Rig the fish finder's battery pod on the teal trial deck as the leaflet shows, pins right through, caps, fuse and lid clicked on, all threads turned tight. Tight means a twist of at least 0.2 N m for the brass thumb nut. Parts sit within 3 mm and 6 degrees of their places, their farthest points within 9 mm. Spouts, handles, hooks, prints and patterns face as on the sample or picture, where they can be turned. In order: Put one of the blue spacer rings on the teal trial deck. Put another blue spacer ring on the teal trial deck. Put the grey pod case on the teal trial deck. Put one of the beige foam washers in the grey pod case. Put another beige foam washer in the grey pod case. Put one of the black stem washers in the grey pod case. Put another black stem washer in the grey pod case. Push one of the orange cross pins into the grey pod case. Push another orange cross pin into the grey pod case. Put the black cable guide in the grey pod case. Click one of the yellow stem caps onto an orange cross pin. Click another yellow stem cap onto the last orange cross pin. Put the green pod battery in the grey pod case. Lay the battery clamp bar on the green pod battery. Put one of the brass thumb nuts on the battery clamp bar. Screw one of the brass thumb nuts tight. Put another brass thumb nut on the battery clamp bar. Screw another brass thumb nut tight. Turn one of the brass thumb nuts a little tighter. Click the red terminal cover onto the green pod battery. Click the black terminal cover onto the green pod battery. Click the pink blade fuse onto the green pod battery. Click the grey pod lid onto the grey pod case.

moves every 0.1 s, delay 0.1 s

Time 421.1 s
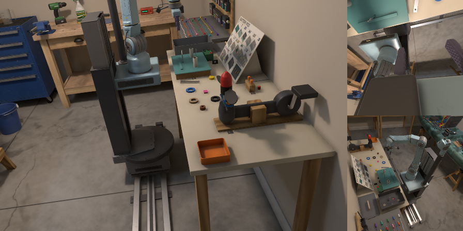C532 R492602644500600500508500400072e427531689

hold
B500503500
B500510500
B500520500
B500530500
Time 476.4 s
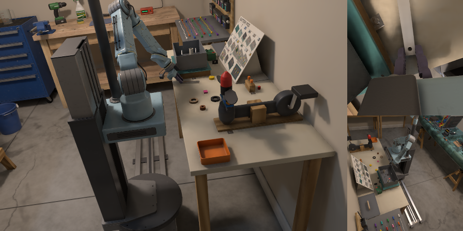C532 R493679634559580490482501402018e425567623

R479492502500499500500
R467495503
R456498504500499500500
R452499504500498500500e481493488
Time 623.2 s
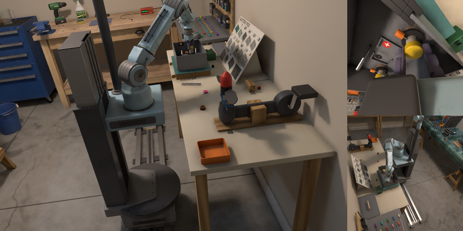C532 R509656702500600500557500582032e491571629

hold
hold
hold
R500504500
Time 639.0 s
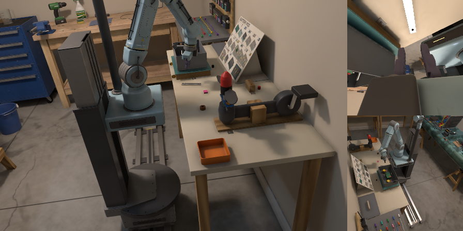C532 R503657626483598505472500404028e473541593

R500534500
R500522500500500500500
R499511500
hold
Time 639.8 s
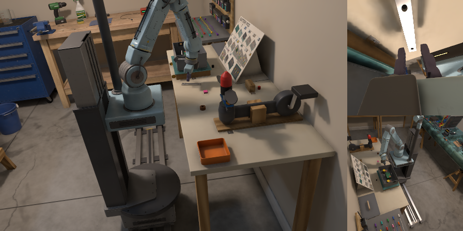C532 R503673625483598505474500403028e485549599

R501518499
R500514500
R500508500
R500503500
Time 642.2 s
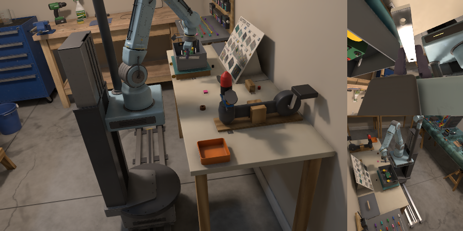C532 R504643638483598502484499401018e468539594

R500485550501492500500
R500486551501492500500
R499488550500493500500
R499494551500493500500
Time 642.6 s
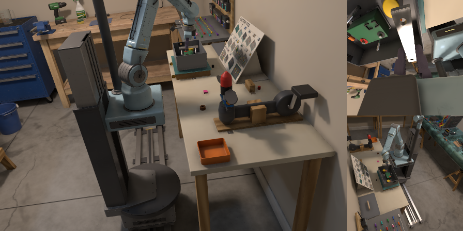C532 R504635663483598499498499400018e472545607

R500502549501493500500
R500514539501494500500
R499524526500496500500
R500526513
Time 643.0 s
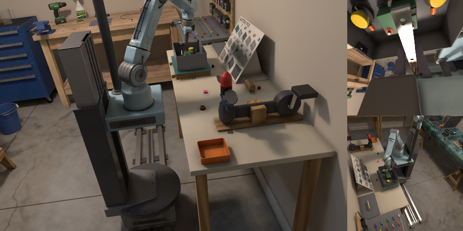C532 R504638682483598498508499400018e477554620

R501521504
R500512499
hold
hold
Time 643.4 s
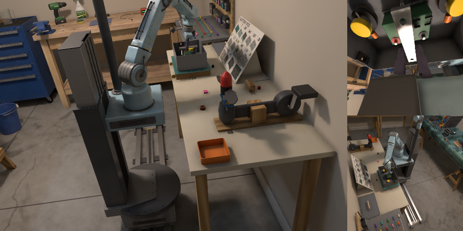C532 R504646684483598497508499400018e479556622

R500499500
R500500500
R500503500
R501506500501499500500
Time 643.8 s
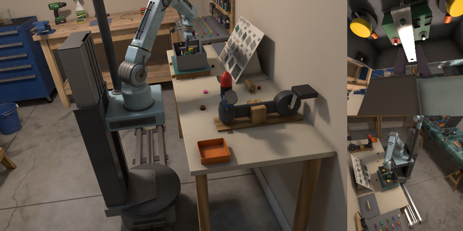C532 R504646684483598498508499400018e479556622

R501506501
R501505500
R500503500
hold
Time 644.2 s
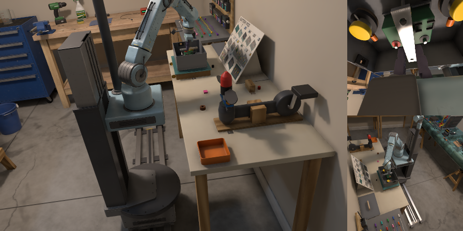C532 R504648684483598498509500400018e479557623

hold
R500506500e505503500
R500512500
R501513500
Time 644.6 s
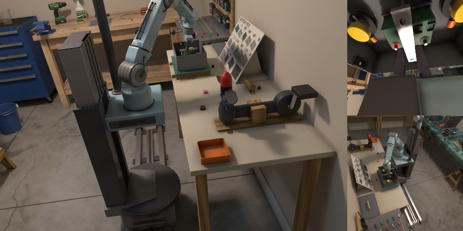C532 R504651684483598498509500400018e481558623

R500509500
hold
R500501500
hold
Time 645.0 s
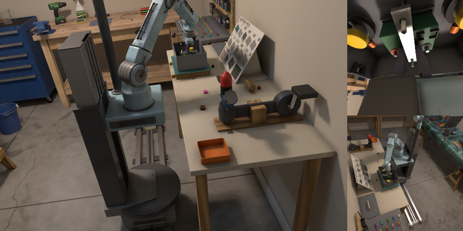C532 R504654684483598498509500400018e482559624

hold
R500500500500500500510
R500500500500500500506
hold
hold
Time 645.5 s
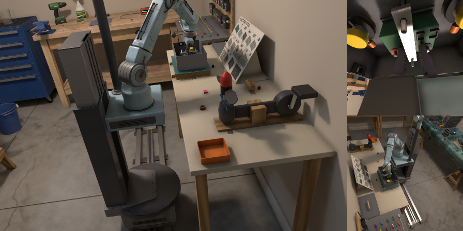C532 R504654684483598498509500400025e482559624

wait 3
R500499501
R499490502
R497481503500500499500
R487476509500500497500
R475476517501500494510
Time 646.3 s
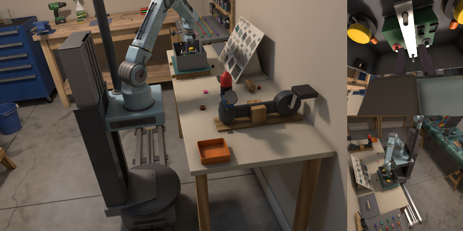C532 R504649685483599498509500400025e480558623

R465482525501500491500
R461488529501501488500
R459493532501501486500
R459498531501500486500
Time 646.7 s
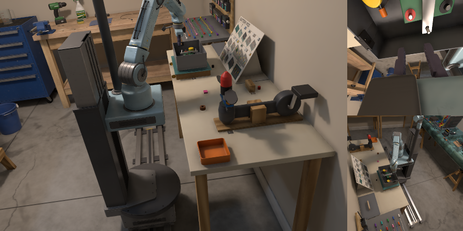C532 R490641695496600499509500400035e468554627

R463510527501500487500
R469523523502500488500
R481537515502500488500
R492547507501500488500
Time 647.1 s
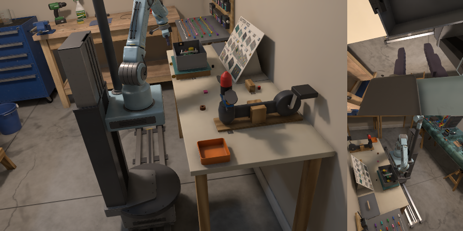C532 R474645708516599501508500400035e453557636

R499551502501500489500
R502547500501500490500
R504537500
R504525500500500498500
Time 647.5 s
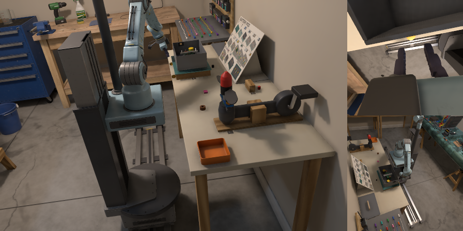C532 R473666710533594502509500400035e445565647

R504511500
R501503500
hold
hold
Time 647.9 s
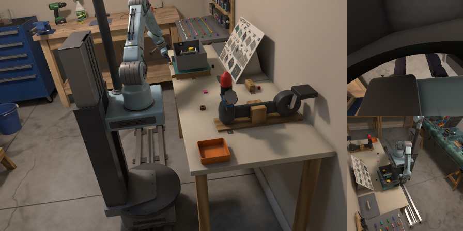C532 R474673710535594502509499400035e445569650

R502508500
R505515501
R506516501
R505513500501500500500
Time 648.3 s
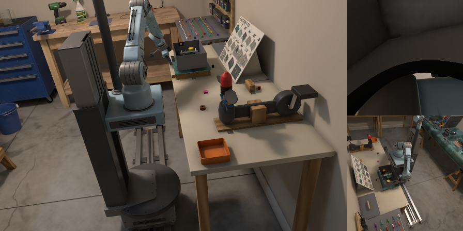C532 R476678710534594502509499400035e446572652

R503508500
hold
hold
R499500500500500500465
hold
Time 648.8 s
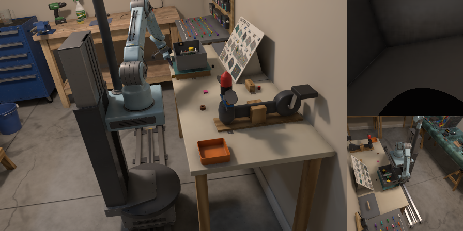C532 R476680710535594503509500400035e446573653

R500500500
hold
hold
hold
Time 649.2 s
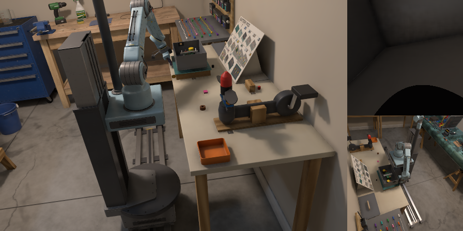C532 R476680710534594503509500400025e446573653

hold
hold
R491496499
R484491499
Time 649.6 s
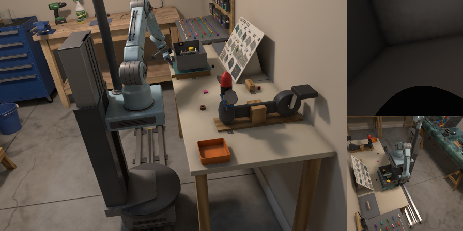C532 R476680710534594503509500400024e446573653

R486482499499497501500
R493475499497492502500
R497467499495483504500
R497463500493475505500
